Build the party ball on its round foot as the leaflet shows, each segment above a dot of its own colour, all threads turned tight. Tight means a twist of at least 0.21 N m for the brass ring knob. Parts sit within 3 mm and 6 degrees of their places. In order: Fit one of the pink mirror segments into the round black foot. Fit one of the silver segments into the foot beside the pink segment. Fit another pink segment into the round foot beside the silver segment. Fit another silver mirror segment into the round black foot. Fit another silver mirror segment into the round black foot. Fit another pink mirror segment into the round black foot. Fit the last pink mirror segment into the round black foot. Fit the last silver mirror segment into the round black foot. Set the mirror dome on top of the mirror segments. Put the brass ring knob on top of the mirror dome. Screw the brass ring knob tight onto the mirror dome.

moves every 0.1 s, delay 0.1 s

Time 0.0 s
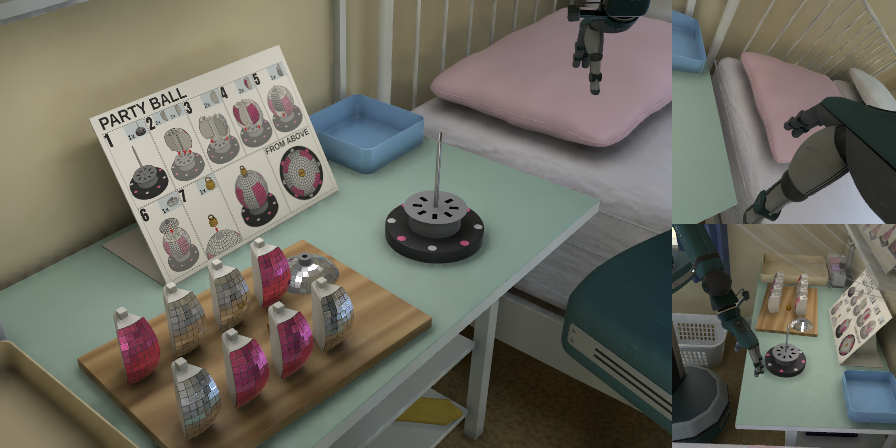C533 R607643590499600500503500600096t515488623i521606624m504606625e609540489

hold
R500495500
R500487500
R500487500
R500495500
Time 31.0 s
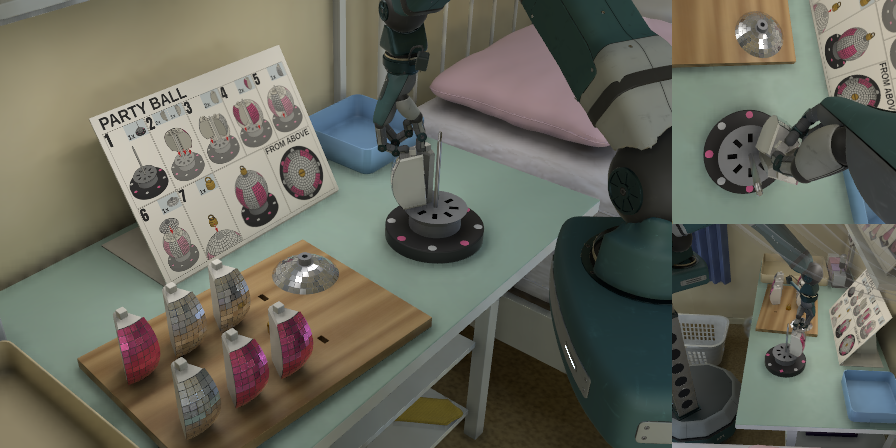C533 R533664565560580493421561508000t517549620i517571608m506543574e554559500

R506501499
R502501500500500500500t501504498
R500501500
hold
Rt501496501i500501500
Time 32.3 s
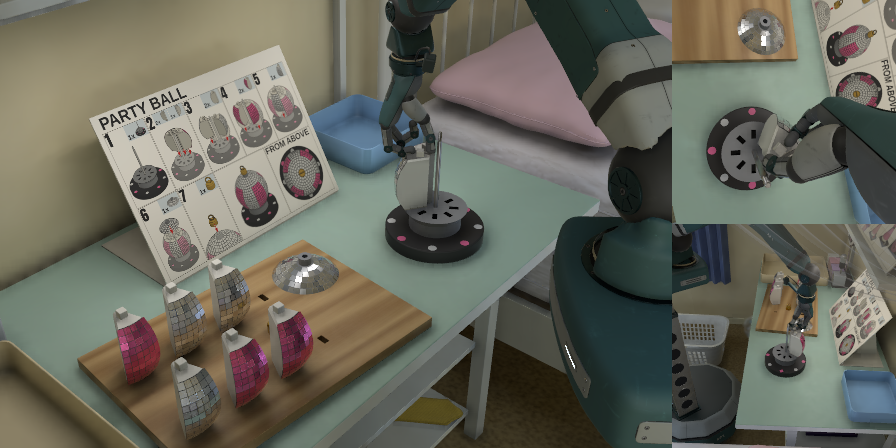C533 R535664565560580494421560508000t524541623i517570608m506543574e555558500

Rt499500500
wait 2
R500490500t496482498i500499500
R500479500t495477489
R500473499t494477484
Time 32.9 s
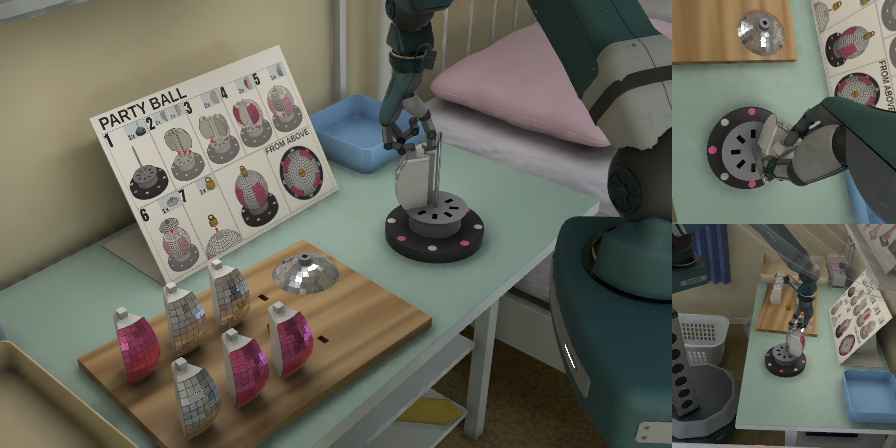C533 R535661565560580494421560508006t522536622i517570608m506543574e555557499

R499473496500498500500
R493481487499490500500t498496492
R484490475499480500500t500505497
R476499464498471499500t500505499
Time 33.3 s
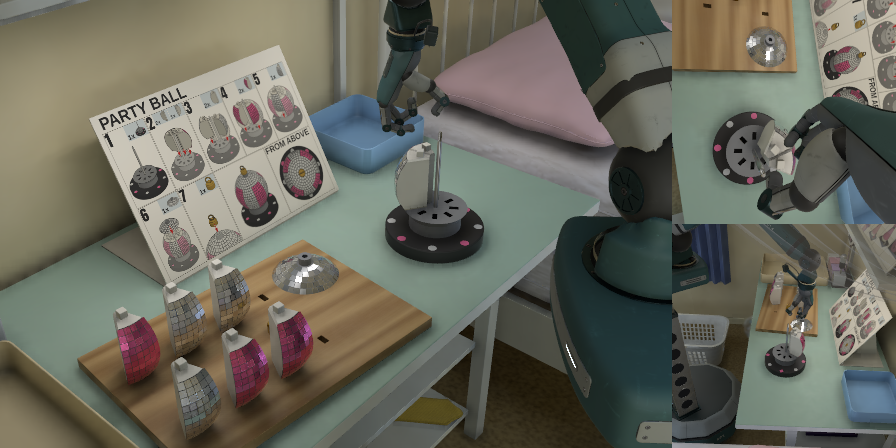C533 R533652561560580500420560500022t517519607i517569608m506543574e556551495

R471504455497465499500t500505500
R469507451497462499500t500502499i501496499m500500499
R469507451497462499500t500502500i500499500m500501500
R469507451497462499500t500502499i500496499m500500499
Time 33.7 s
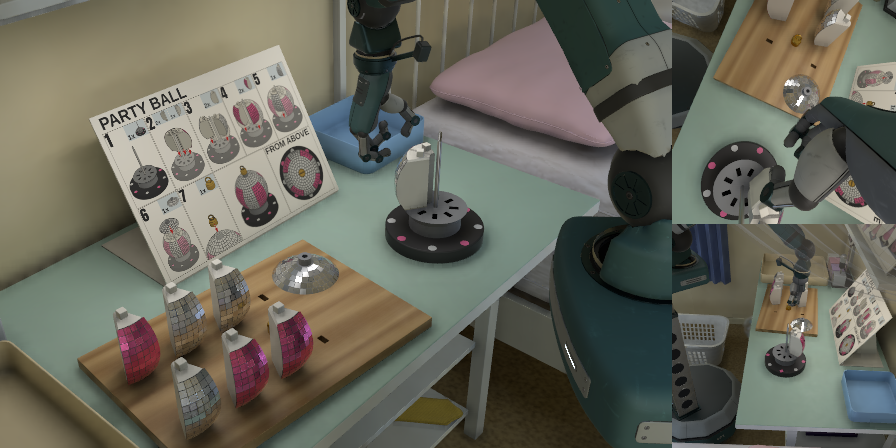C533 R520654543554580527432560458015t517525606i518567608m506543574e550544485

R470508451497462500500t500501500i499502500m500500501
R469508451497461500500
R470508451497461499500
R470507451497462499500t500499500
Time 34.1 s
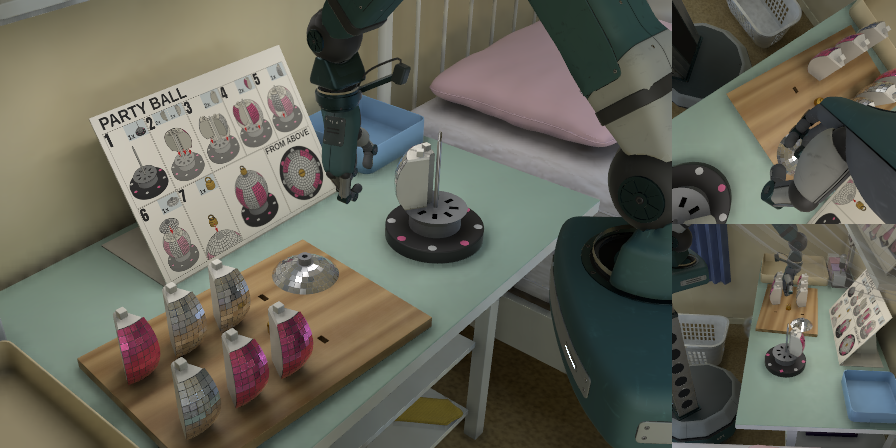C533 R506657523532581549467558426015t517526606i517568608m506544575e544540474

R470508451496462499500
R470508451496462499500
R470508451496462499500
R470507452496462500500
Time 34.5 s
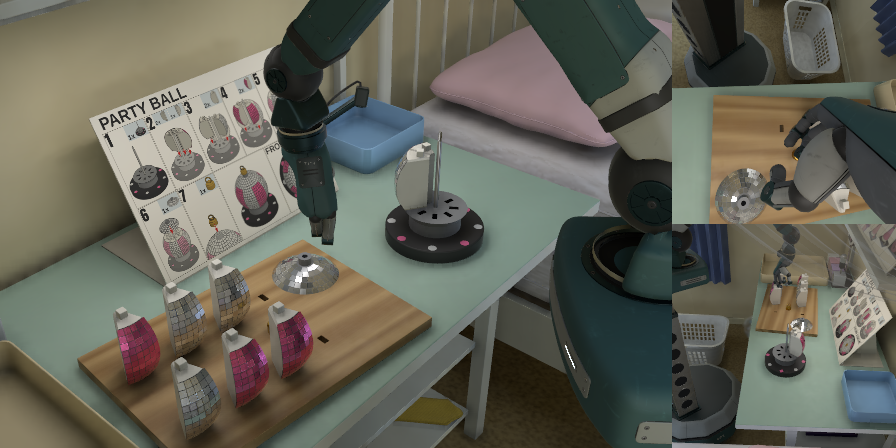C533 R492661502502584555513554417016t517525606i517569608m506544575e537539464

R471508452496462500500
R473511456496464499500
R476515462496469499500
R484518476498479500500
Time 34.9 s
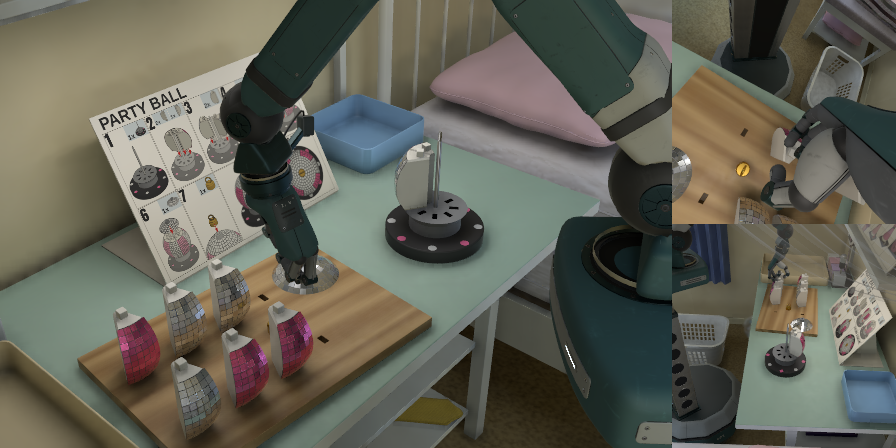C533 R478665481476587544556549433016t517525606i517569608m506544575e530541455

R493518489499490500500
R499511497
R500504500500499500500
hold
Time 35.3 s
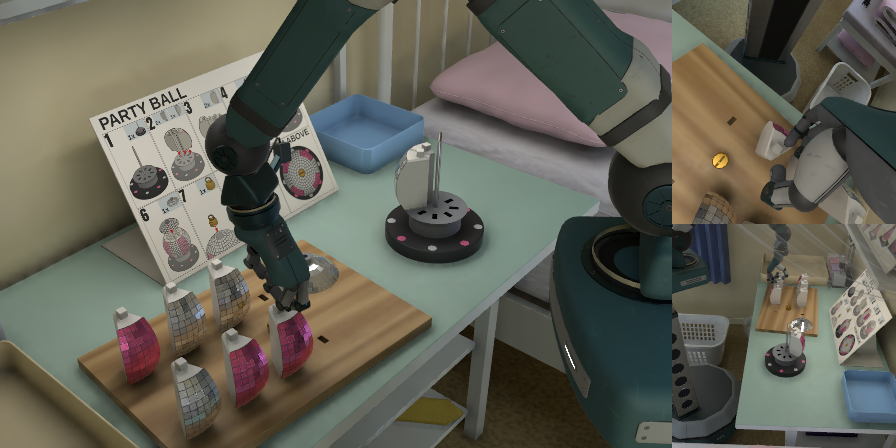C533 R475671475471587539565548441016t517525606i517569608m506544575e524545452

hold
Rt502504503
Rt502513504
Rt501513503
Rt501514502
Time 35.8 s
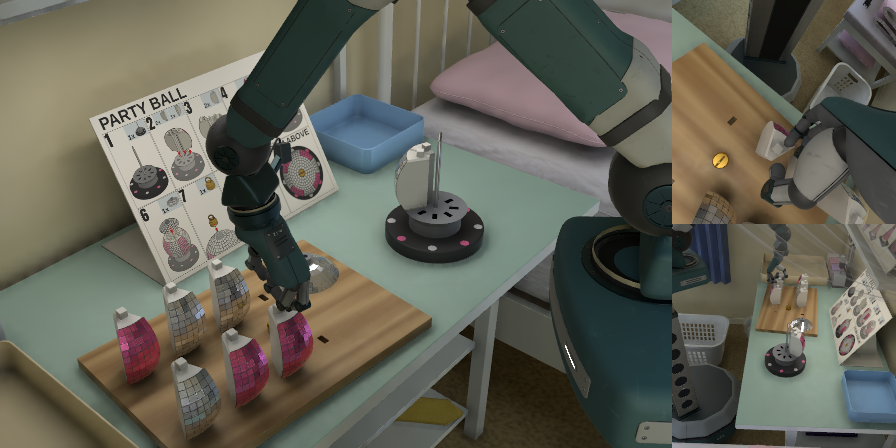C533 R475671475470587538565548441012t518529609i517569608m506544575e524545452

Rt501514500
Rt500511501
Rt499506502
Rt499501503
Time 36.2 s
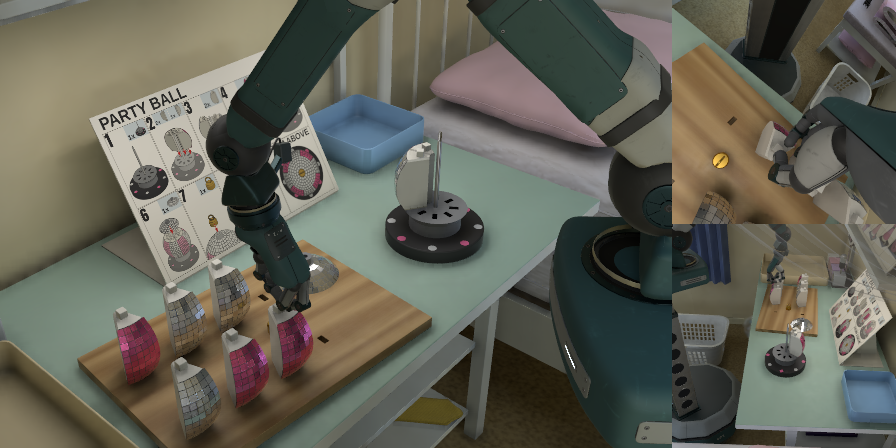C533 R475671476470587538565548441000t519546611i517569608m506544575e524545452

Rt499499504
Rt499498504
Rt499498504
Rt499498504
Rt500498503
R500502500t500498503
R500505500t500498502
R500506500t499498502
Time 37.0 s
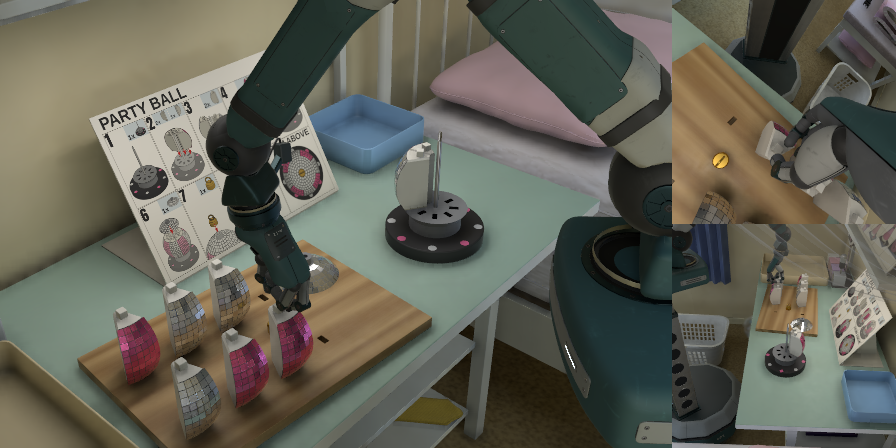C533 R475671475470587538565548441000t517544619i517569608m506544575e524545452

R500506500t499498502
R500506500
R500506500t500498501
R500506500t500498501
